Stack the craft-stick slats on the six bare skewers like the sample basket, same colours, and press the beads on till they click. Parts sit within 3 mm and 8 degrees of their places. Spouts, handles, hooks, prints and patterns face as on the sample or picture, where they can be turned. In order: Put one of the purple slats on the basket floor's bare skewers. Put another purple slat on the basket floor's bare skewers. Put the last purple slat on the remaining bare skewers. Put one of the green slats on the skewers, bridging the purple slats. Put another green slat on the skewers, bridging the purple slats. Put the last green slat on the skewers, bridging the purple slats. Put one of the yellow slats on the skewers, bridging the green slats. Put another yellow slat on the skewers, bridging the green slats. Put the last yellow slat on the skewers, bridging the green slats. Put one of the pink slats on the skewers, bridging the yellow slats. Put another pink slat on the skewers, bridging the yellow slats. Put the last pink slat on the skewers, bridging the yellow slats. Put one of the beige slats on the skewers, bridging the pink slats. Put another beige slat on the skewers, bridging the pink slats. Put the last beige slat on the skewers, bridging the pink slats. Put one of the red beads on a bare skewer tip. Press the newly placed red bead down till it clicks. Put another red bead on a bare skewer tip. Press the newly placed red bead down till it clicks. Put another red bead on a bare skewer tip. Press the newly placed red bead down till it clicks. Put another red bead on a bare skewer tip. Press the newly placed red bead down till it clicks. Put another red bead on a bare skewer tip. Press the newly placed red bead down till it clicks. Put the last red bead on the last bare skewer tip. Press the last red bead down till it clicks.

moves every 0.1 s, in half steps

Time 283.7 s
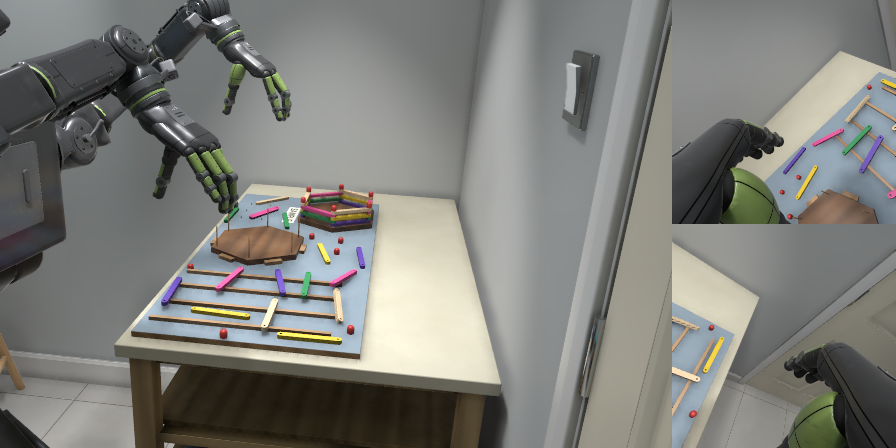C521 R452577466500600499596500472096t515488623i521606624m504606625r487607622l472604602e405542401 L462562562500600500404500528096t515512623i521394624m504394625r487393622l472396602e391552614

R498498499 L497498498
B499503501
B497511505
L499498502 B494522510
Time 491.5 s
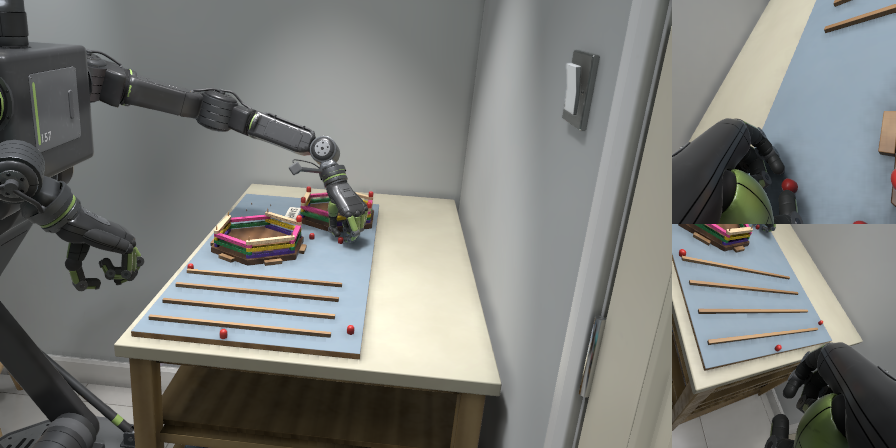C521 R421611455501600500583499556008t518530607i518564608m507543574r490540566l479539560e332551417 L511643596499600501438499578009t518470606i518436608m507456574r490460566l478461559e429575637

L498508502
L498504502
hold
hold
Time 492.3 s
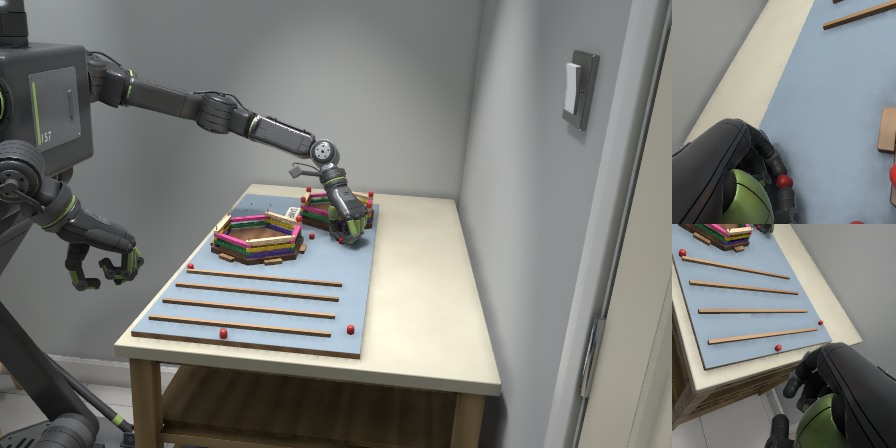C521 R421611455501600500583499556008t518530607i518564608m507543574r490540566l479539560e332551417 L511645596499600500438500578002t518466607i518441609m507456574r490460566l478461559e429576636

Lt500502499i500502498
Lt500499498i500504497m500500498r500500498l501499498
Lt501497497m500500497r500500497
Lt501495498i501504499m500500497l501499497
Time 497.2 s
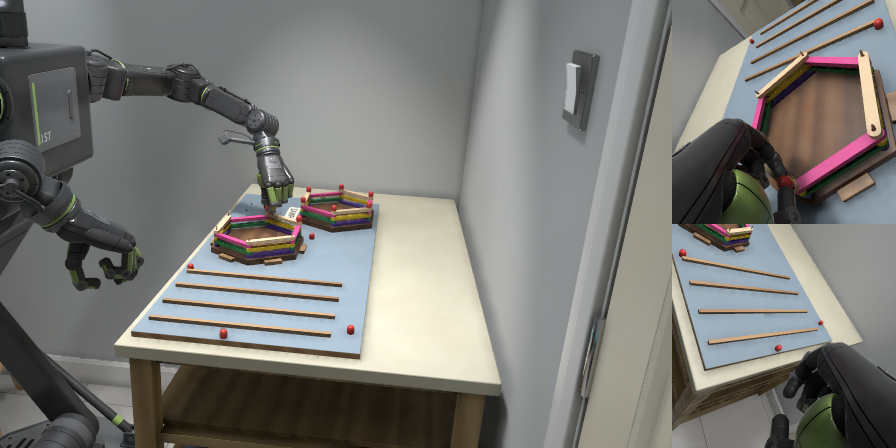C521 R421611455501600500583499556008t518530607i518564608m507543574r490540566l479539560e332551417 L466630608501600500460500591001t518466606i518443608m507456568r490459560l479460555e399564673

L498498500
hold
hold
Lt500499500i500501500
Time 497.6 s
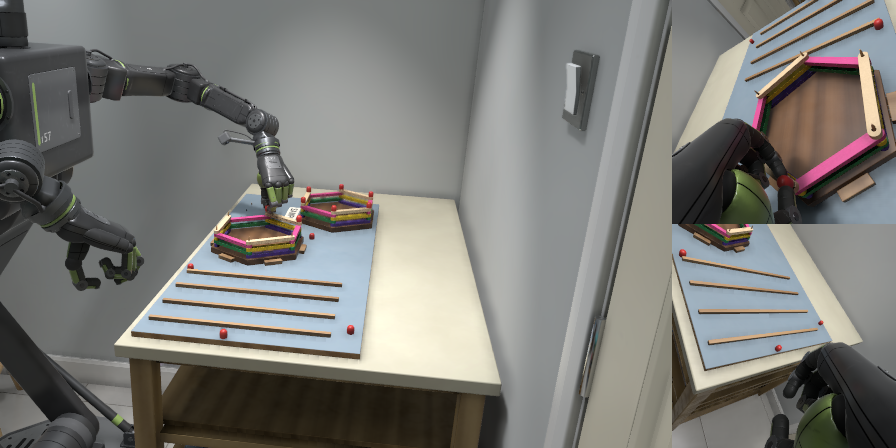C521 R421611455501600500583499556008t518530607i518564608m507543574r490540566l479539560e332551417 L466630608501600500460500591001t518466606i518443608m507456568r490459560l479460555e399564673

L498496500t501500500i500501500
L498492500t500502500i500498500
L498488502t500505501i500496499
L495484508t500505500i500496499
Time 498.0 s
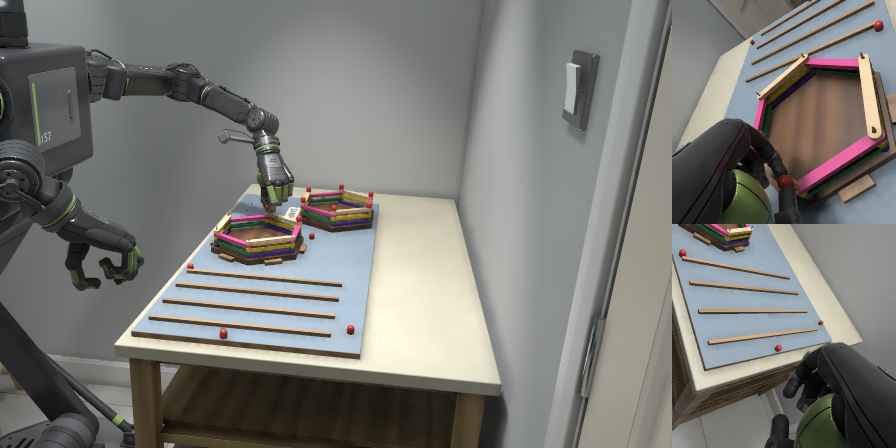C521 R421611455501600500583499556008t518530607i518564608m507543574r490540566l479539560e332551417 L466629608501600500460500592005t518468606i518441608m507456568r490459560l479460555e398563673

L493484513t499503500i499495500m500500501r500500501
L491490515498500502500t499499500i499497500m500500503r500500502l500500502
L489496515m500500505l500501503
L493500513500500502500t500499500r500500502
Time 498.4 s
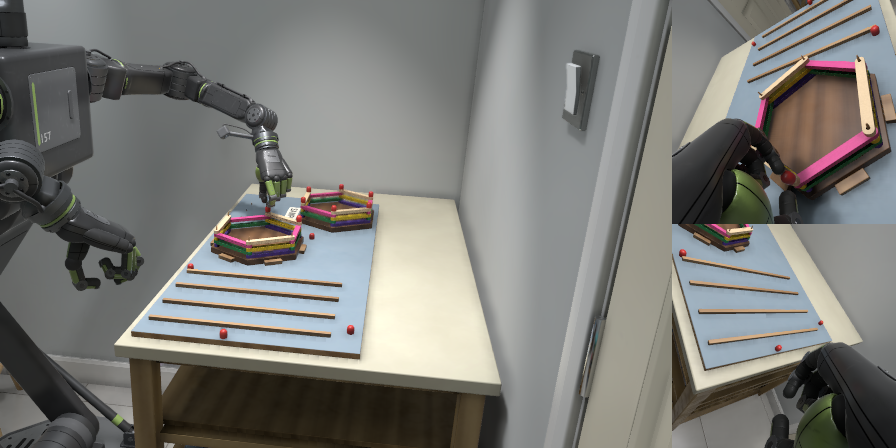C521 R421611455501600500583499556008t518530607i518564608m507543574r490540566l479539560e332551417 L465627610501600499460501591009t518470606i518436608m507456569r491459561l479460556e396562674

L495504508m500500503r500500502l500501502
L498508504l500500502
L498514502r499500502
L498518502
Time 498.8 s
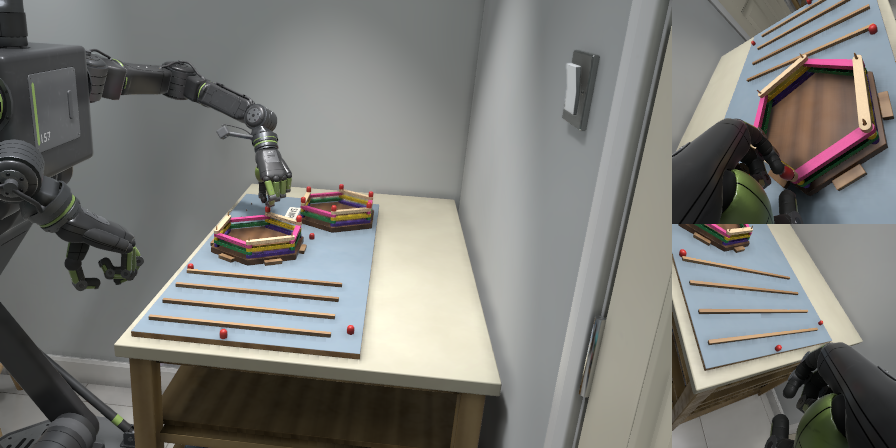C521 R421611455501600500583499556008t518530607i518564608m507543574r490540566l479539560e332551417 L464628611501600499460501591008t518470606i518437606m507456573r490459564l478461559e396563674

L496520504r500500502
L496524506r500501501
L496528506i499498504
Li499497505
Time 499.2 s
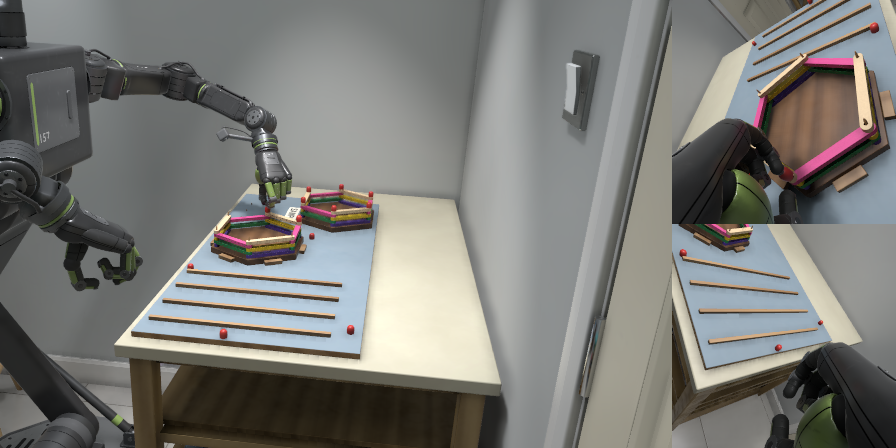C521 R421611455501600500583499556008t518530607i518564608m507543574r490540566l479539560e332551417 L464629611501600498459502591007t518470606i518438604m507456573r490460565l478461559e396563674

Li499496506
Li499495507
Li498495508
L493522507i498494509
L493510507i498493509
L493498507
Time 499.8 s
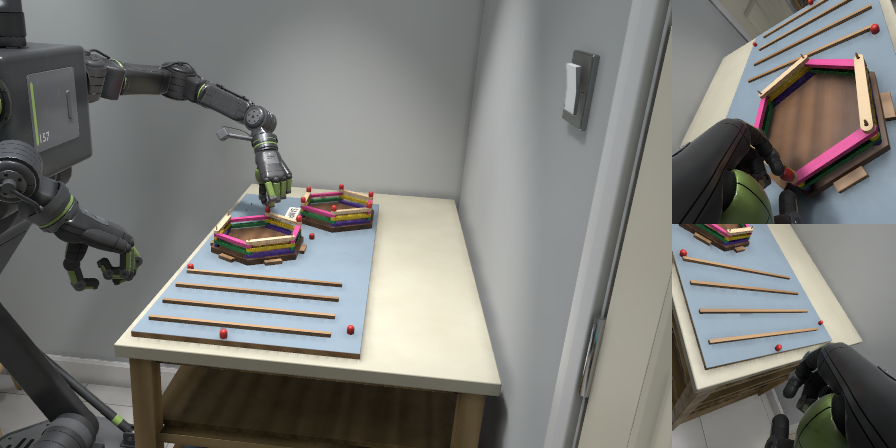C521 R421611455501600500583499556008t518530607i518564608m507543574r490540566l479539560e332551417 L464628611501600498459502591008t518470606i518438607m507456573r490460565l478461559e395563674

L496498506i498493507
L500498502
L510494497i499495503
L525486490
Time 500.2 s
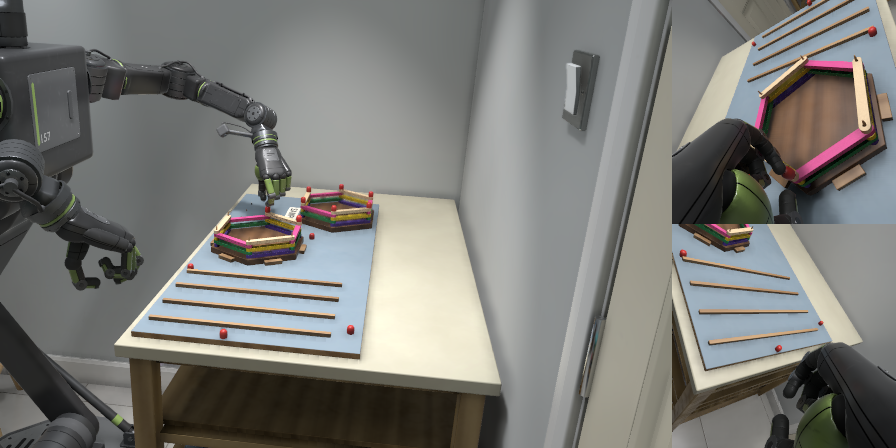C521 R421611456501600500583499556008t518530607i518564608m507543574r490540566l479539560e332551417 L464627612500600499460501591009t518470606i517435612m507456573r490460565l478461559e396563674

L550484480i499496500
L570484474i501503496e563500461
L579488468i501505495m499500501r500500501
L581492468500500500500
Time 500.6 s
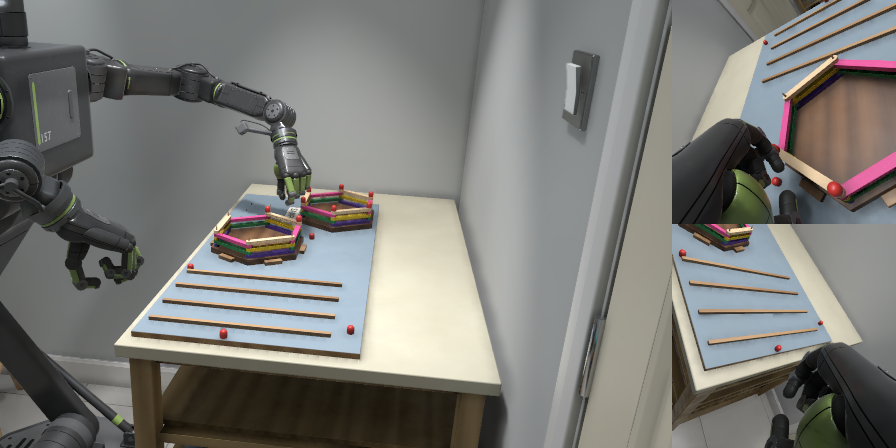C521 R421611455501600500583499556008t518530607i518564608m507543574r490540566l479539560e332551417 L476624607500600499460500592010t518470606i517433611m507456573r490460565l478461559e407563667

L573504470
L562512475
L543528483
L525542490
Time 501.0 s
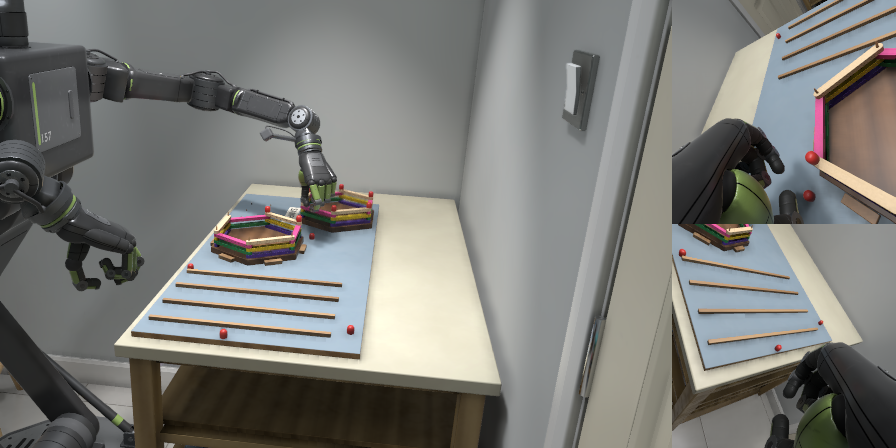C521 R421611455501600500583499556008t518530607i518564608m507543574r490540566l479539560e332551417 L491626601499600499460500592009t518470606i517436608m506456574r490460566l478461559e418567656

L510548497
L504546500
L500534502
L498520502
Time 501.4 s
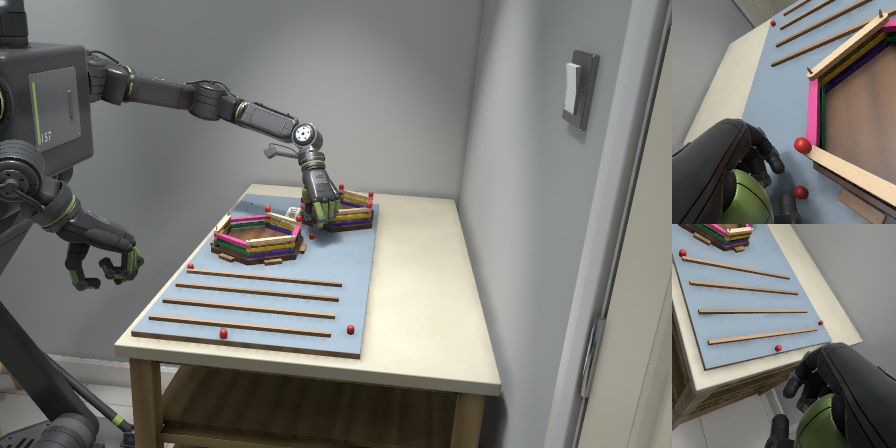C521 R421611455501600500583499556008t518530607i518564608m507543574r490540566l479539560e332551417 L493637600499600500460500592009t518470606i517436608m506456574r490460566l478461559e420572653

L498506500
hold
hold
L498510502502500500500
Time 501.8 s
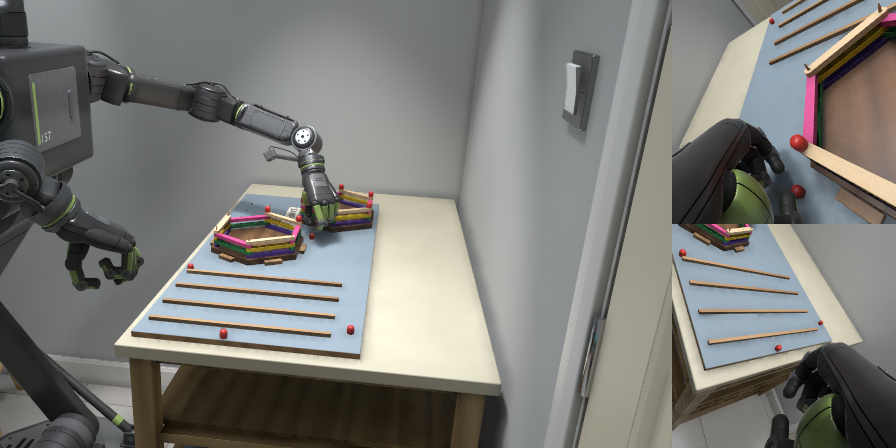C521 R421611455501600500583499556008t518530607i518564608m507543574r490540566l479539560e332551417 L493638600499600500460500592009t518470606i517436608m506456574r490460566l478461559e420572653

L500522502
L500526502e507506491
L500522502
L498514502
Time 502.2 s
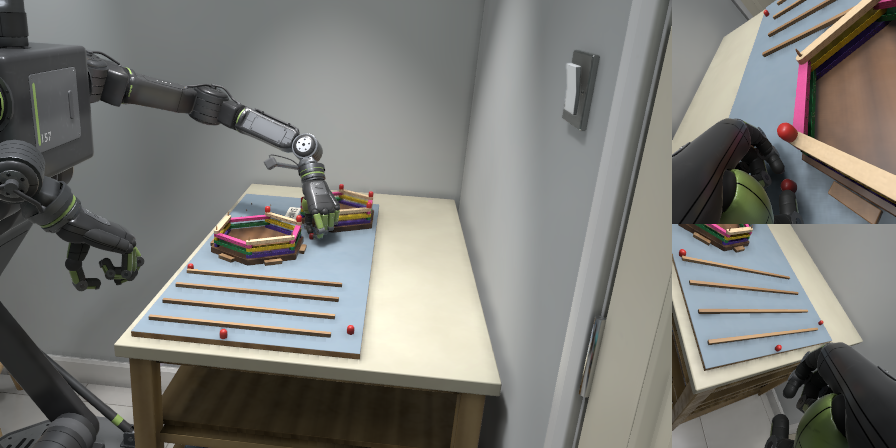C521 R421611455501600500583499556008t518530607i518564608m507543574r490540566l479539560e332551417 L493644600499600501460499592009t518470606i517436608m506456574r490460566l478461559e421574651

L498508502
L498502502
hold
Lt500497500i501506499
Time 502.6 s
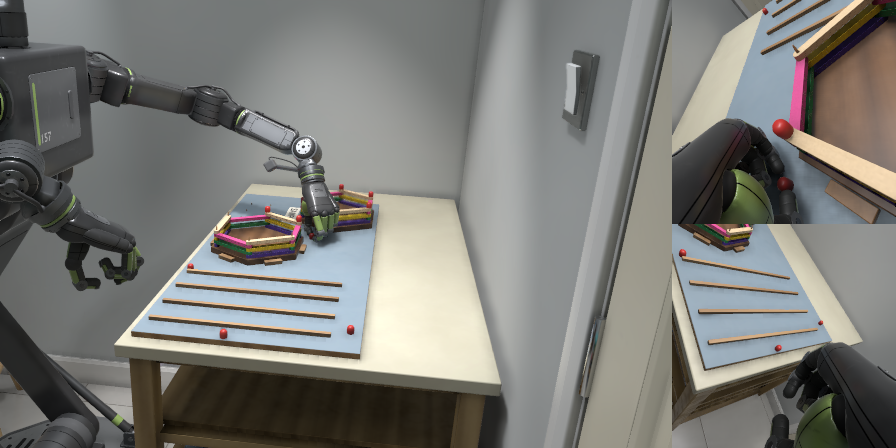C521 R421611455501600500583499556008t518530607i518564608m507543574r490540566l479539560e332551417 L493645600499600500460499592009t518470606i517436608m506456574r490460566l478461559e421575651

hold
hold
Lt500497500i501505500
Li500505500
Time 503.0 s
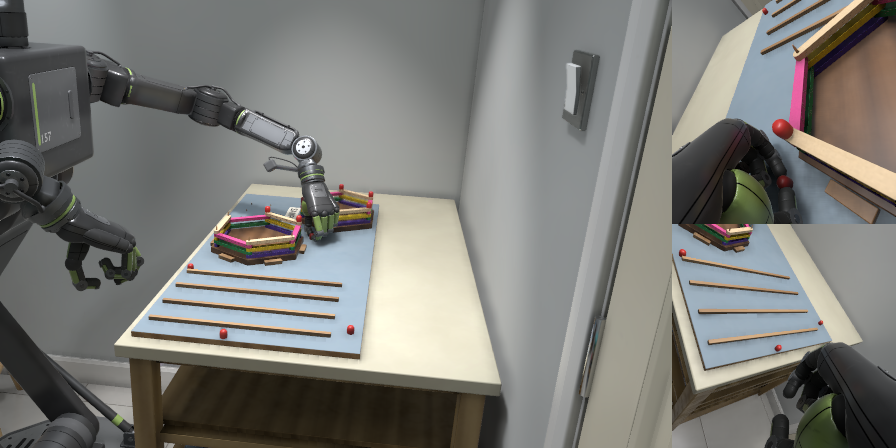C521 R421611455501600500583499556008t518530607i518564608m507543574r490540566l479539560e332551417 L493645600499600500460499592003t518467607i519442608m506456574r490460566l478461559e420575651

Lt500502500i499500500
Lt500500498i500501498m500500499r500500499
Lt500497497i501503497m500500497r500500497l501500497
hold
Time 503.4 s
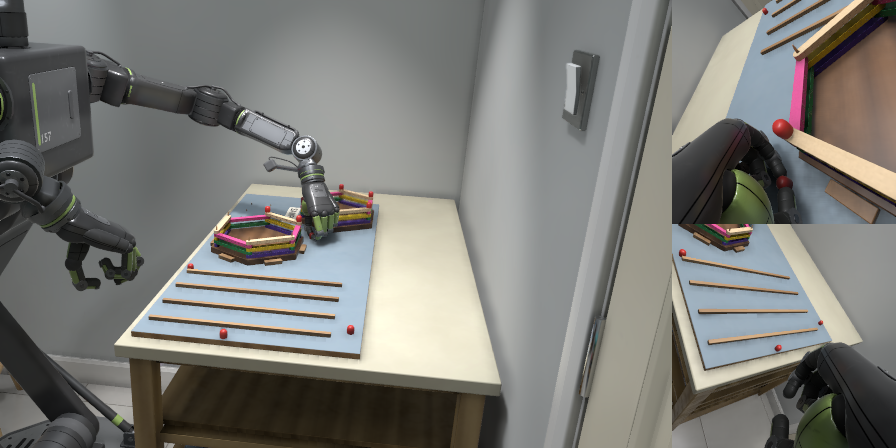C521 R421611455501600500583499556008t518530607i518564608m507543574r490540566l479539560e332551417 L493645600499600501460499592002t518466605i519443607m506456572r490460564l479461558e420575651

Lt500496499i500504499m500500497r500500497
Li500504499m500500497r500500497l501499498
Li501505499m500500497l501499498
Lt500497499i501505498m500500497r500500497l500499498
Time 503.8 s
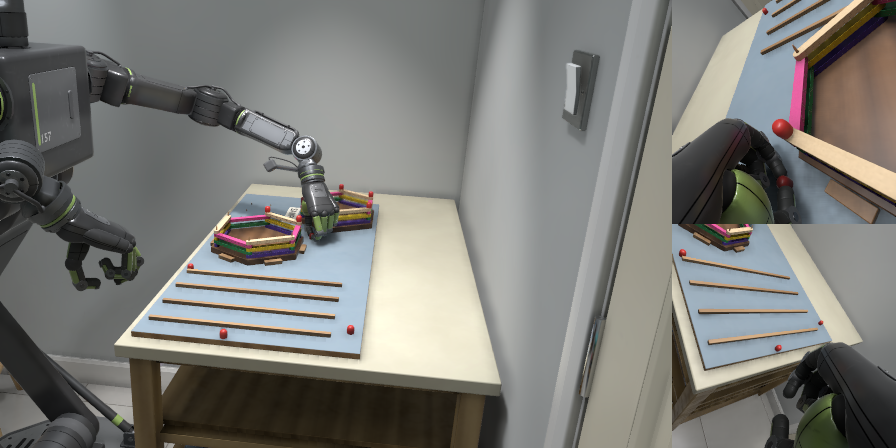C521 R421611455501600500583499556008t518530607i518564608m507543574r490540566l479539560e332551417 L493645600499600501460499592001t518466606i519443608m506456569r490460561l479460555e420575651

Lm500500497r500500497l500500498
L498492500i500504498m500500497l500500498
L498484500t500498499m500500497r500499498l500499498
L498468502m500499499l500499499
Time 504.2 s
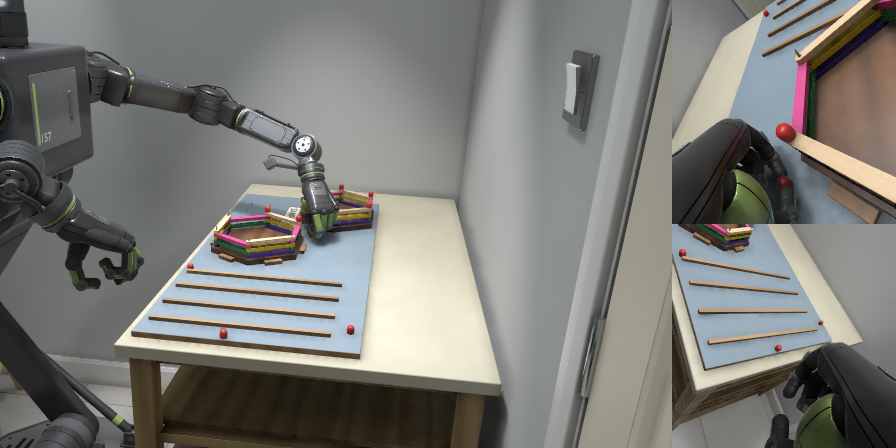C521 R421611455501600500583499556008t518530607i518564608m507543574r490540566l479539560e332551417 L493643600499600501460499592001t518466606i518443608m506456565r490460559l479460553e420574651

L500456502i501503498r500498500
L500448502m500500501l500500501
L498448500m500500502
L498450500i500503499r500500501
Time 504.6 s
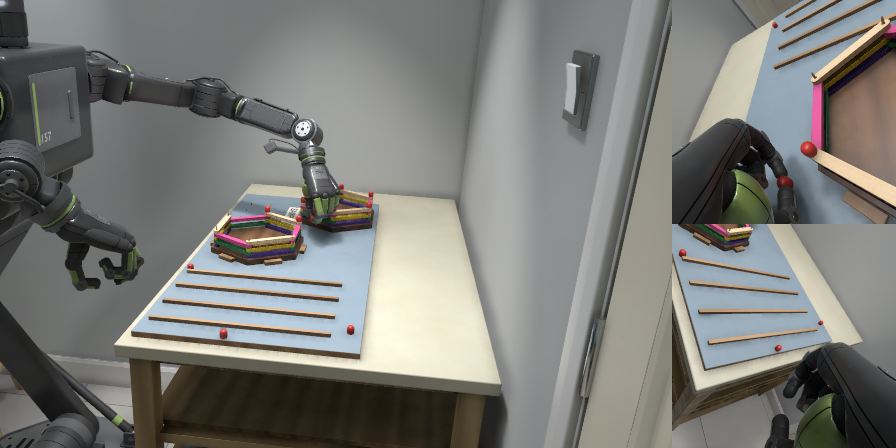C521 R421611455501600500583499556008t518530607i518564608m507543574r490540566l479539560e332551417 L493632600499600500460499592002t518466606i519443608m506456566r490458559l478459553e420570653

L496456502t500499500l501501501
L484462501
L466468499r500500501e484478525
L436474499m500501501l500500501e467476541
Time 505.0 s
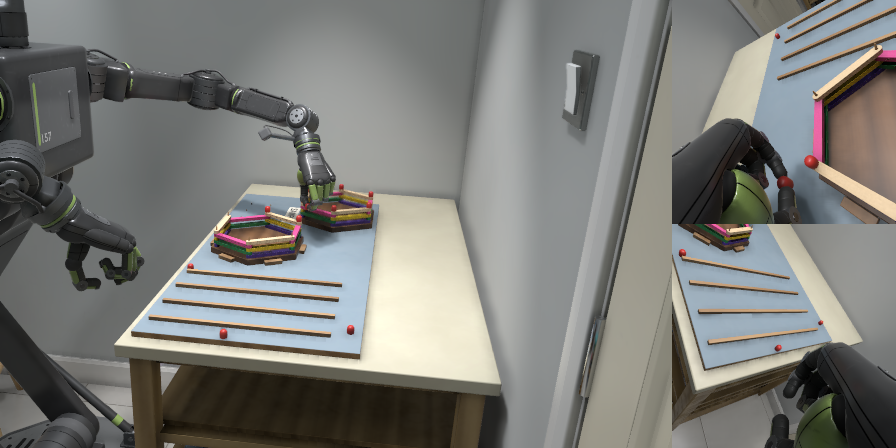C521 R421611455501600500583499556008t518530607i518564608m507543574r490540566l479539560e332551417 L490625600499600501460499592002t518466607i518443608m506456567r490459560l479460554e418566657

L408478497t500498499
L392484495
L388490495
L388496495
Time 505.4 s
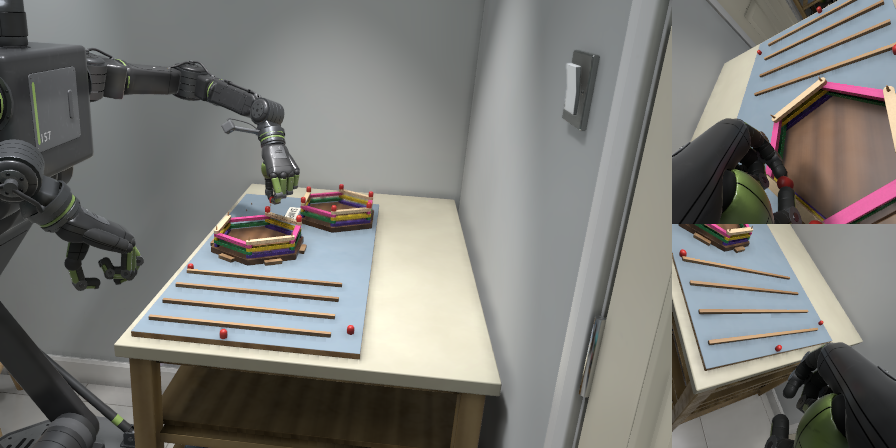C521 R421611455501600500583499556008t518530607i518564608m507543574r490540566l479539560e332551417 L469622599500600501459499591002t518466607i518443608m506457568r490459560l479460555e405562669

L390498493
L400500494498502502500
L414504495
L438510497
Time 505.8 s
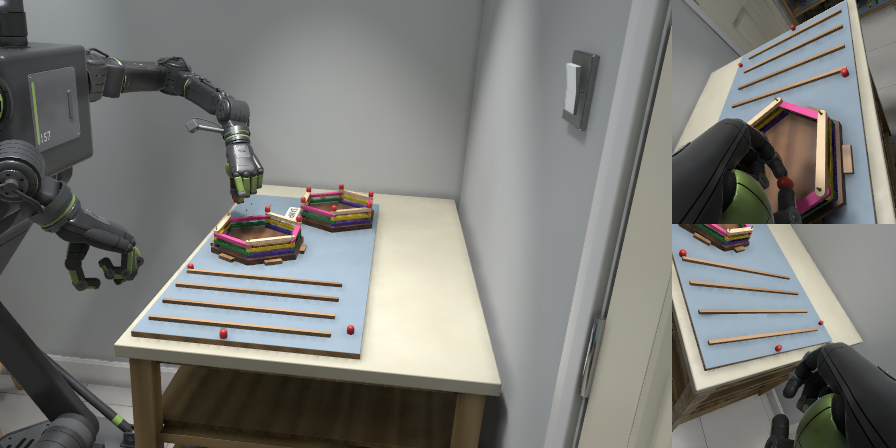C521 R421611455501600500583499556008t518530607i518564608m507543574r490540566l479539560e332551417 L447623598500600500460500592002t518466607i518443608m506457568r490459560l479460555e392560676

L462514497
L482516499
L496516500
L500512500
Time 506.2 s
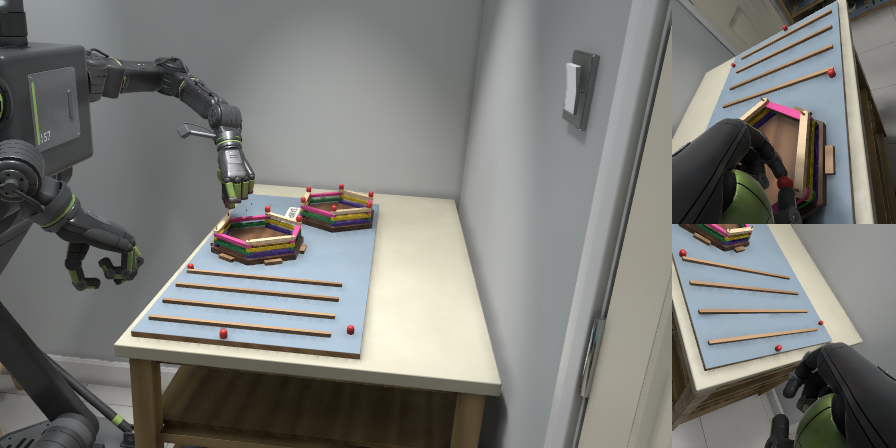C521 R421611455501600500583499556008t518530607i518564608m507543574r490540566l479539560e332551417 L443626597499600500460500592002t518466607i518443608m506457568r490459560l479460555e390561677

L500506502
hold
hold
hold
L500504500500500498500
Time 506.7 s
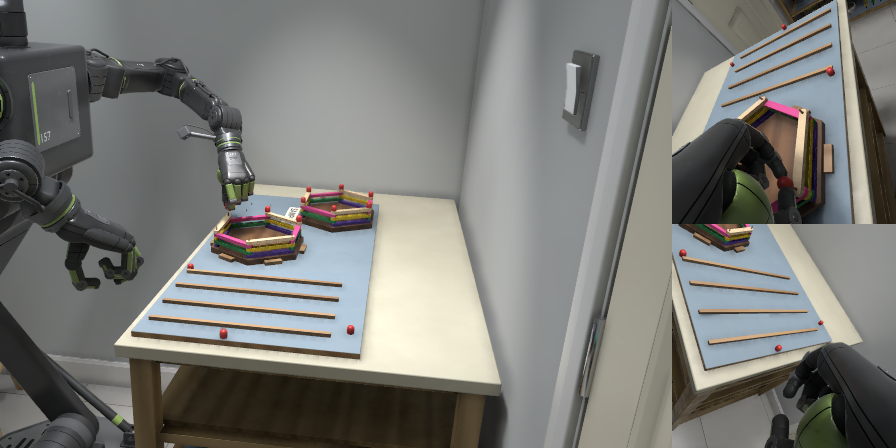C521 R421611455501600500583499556008t518530607i518564608m507543574r490540566l479539560e332551417 L443627598499600500460500592002t518466607i518443608m506457568r490459560l479460555e390561677

L500508500498500494500
L500508500
L500504502
L498504502
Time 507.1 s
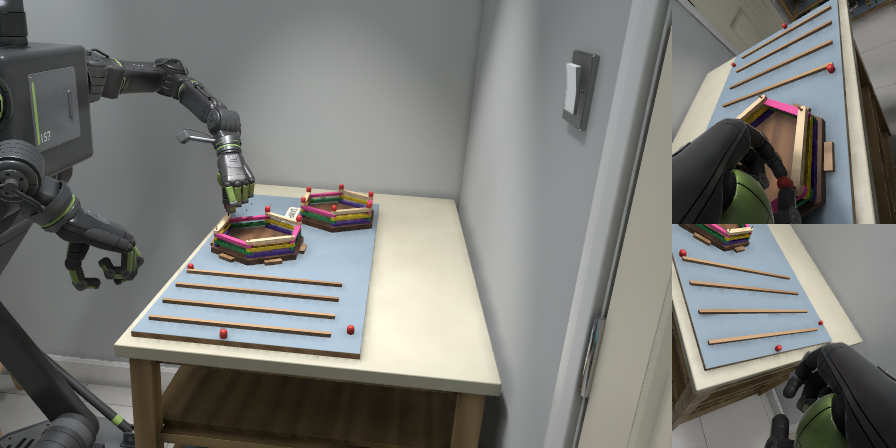C521 R421611455501600500583499556008t518530607i518564608m507543574r490540566l479539560e332551417 L444628598502600499460502592002t518466607i518443608m506457568r490459560l479460555e389561677

L498506500
L500508500
L500508500
hold
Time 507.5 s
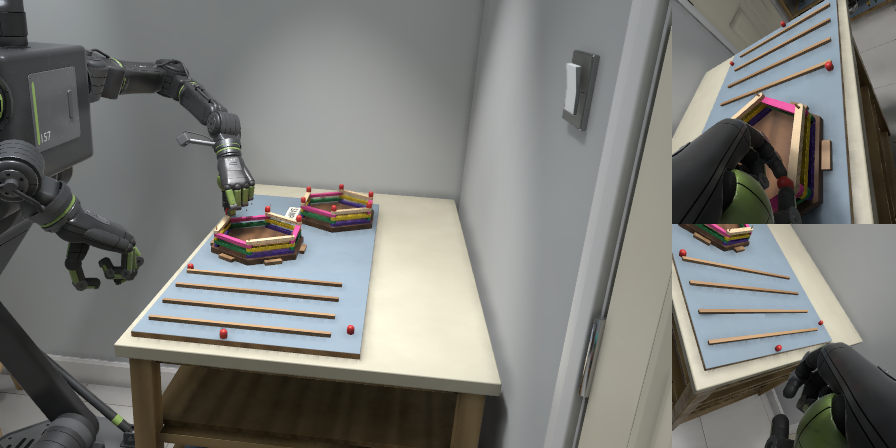C521 R421611455501600500583499556008t518530607i518564608m507543574r490540566l479539560e332551417 L444630598502600499460502592002t518466607i518443608m506457568r490459560l479460555e390562677

hold
hold
Lt500499499i500502499
L500496502t501500500i500501500
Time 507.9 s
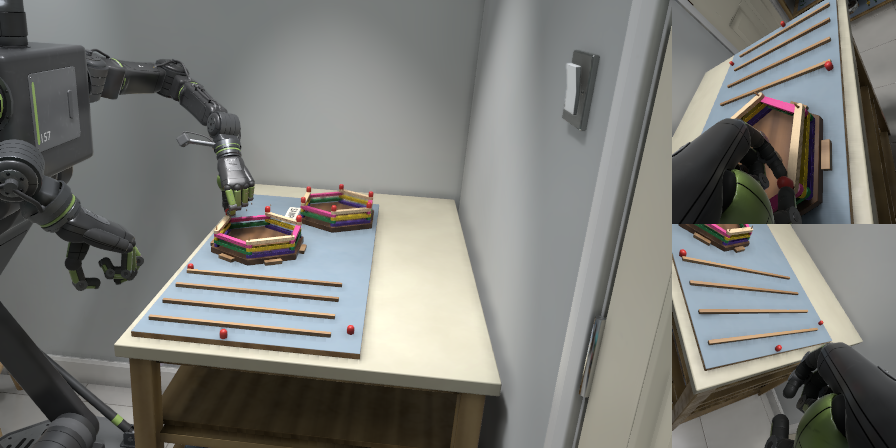C521 R421611455501600500583499556008t518530607i518564608m507543574r490540566l479539560e332551417 L444630598502600499460502592002t518466606i518443608m506457568r490459560l479460555e390562677

L498492502t500502500i500498500
L498488504t500505501i500496500
L495486508502500502500t499505501i499496500
L493486511t499503500i499495500m500500501r500500501
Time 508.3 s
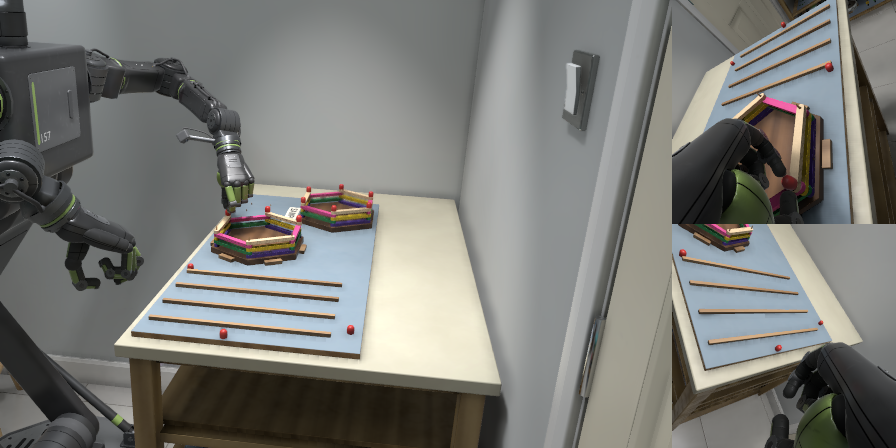C521 R421611455501600500583499556008t518530607i518564608m507543574r490540566l479539560e332551417 L443628599501600500460501592008t518471607i518439608m506457568r490459560l479460555e389561678

L491488515500500502500t500499499m500500503r500500502l500500502
L491494517500500502500m500500505
L493500513m500500505r500500502
L497506508502500502500m500500502r500500502l500500502
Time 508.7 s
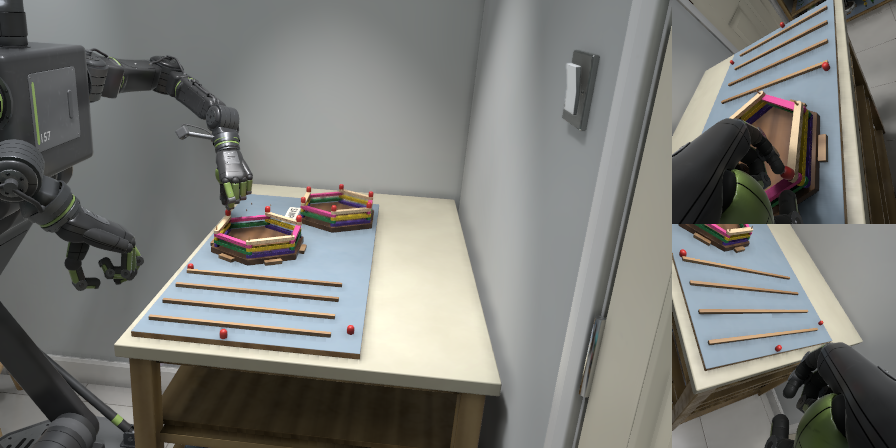C521 R421611455501600500583499556008t518530607i518564608m507543574r490540566l479539560e332551417 L442627602500600500460500592008t518470606i518436608m506457573r490459563l478460557e386560679

L498510504m500500502
L498512502r499500502
L498516502l500500501
L498520504r500501501
